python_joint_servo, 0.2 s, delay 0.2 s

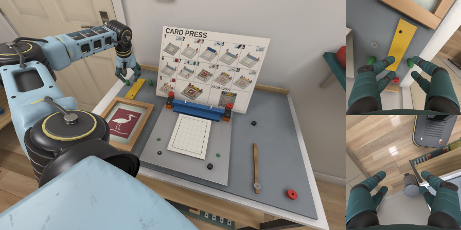R joints 143 91 -133 133 97 -98 -54, 336 -324 153, 0 0 -100, -13 99 0, 70, tips 19 -43 131, 19 43 131, -19 43 131, -19 -43 131. L joints 67 96 -74 83 -96 78 132, 374 646 85, 6 18 -98, -80 60 6, 33, tips 19 25 131, 19 -25 131, -19 -25 131, -19 25 131. Torso joints 638. Base. Head 47 50. Camera 104 57 534, 44 47 -77, 73 -68 0
right.servo_j([2.497, 1.583, -2.319, 2.324, 1.691, -1.705, -0.945])
right.gripper.move(0.070)
right.move_thumb(0.019, -0.043, 0.131)
right.move_index(0.019, 0.043, 0.131)
right.move_middle(-0.019, 0.043, 0.131)
right.move_ring(-0.019, -0.043, 0.131)
left.servo_j([1.174, 1.681, -1.295, 1.454, -1.679, 1.355, 2.296])
left.gripper.move(0.033)
left.move_thumb(0.019, 0.025, 0.131)
left.move_index(0.019, -0.025, 0.131)
left.move_middle(-0.019, -0.025, 0.131)
left.move_ring(-0.019, 0.025, 0.131)
torso.move(0.638)
base.move(0.000, 0.000, 0.000)
head.move(0.818, 0.872)

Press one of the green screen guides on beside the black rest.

right.servo_j([2.497, 1.584, -2.319, 2.324, 1.691, -1.706, -0.945])
left.servo_j([1.150, 1.561, -1.282, 1.128, -1.687, 1.295, 2.384])
left.move_thumb(0.019, 0.024, 0.131)
left.move_index(0.019, -0.024, 0.131)
left.move_middle(-0.019, -0.024, 0.131)
left.move_ring(-0.019, 0.024, 0.131)
